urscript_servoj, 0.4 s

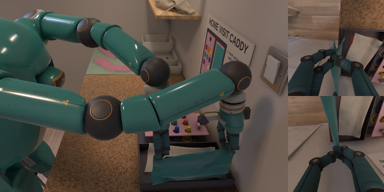R joints 92 40 -37 44 62 -93 -73, 701 -252 958, 20 8 -98, -1 100 8, 0, tips 0 4 142, 12 0 142, -12 5 147. L joints 129 -10 -111 27 -44 69 146, 509 -256 943, 11 -18 -98, 2 98 -18, 0, tips 0 -4 141, 12 -13 144, -12 6 143. Torso joints 444. Base. Camera 420 -717 1411, 6 85 -52, 100 -6 3
servoj([1.6106, 0.6977, -0.6511, 0.7736, 1.0869, -1.6244, -1.2694]) # right
rq_move(255) # right
set_thumb([0.000, 0.004, 0.142]) # right
set_index([0.012, 0.000, 0.142]) # right
set_middle([-0.012, 0.005, 0.147]) # right
servoj([2.2503, -0.1700, -1.9290, 0.4686, -0.7763, 1.2020, 2.5440]) # left
rq_move(255) # left
set_thumb([0.000, -0.004, 0.141]) # left
set_index([0.012, -0.013, 0.144]) # left
set_middle([-0.012, 0.006, 0.143]) # left
set_torso([0.444])
set_base([0.000, 0.000, 0.0000])

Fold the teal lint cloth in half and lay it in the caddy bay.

servoj([1.5812, 0.6912, -0.6513, 0.7757, 1.0796, -1.5968, -1.2716]) # right
set_thumb([0.000, 0.024, 0.126]) # right
set_index([0.012, -0.014, 0.134]) # right
set_middle([-0.012, -0.020, 0.133]) # right
servoj([2.2167, -0.1859, -1.9410, 0.4590, -0.7886, 1.1765, 2.5426]) # left
set_thumb([0.000, -0.023, 0.127]) # left
set_index([0.012, 0.001, 0.137]) # left
set_middle([-0.012, 0.023, 0.132]) # left
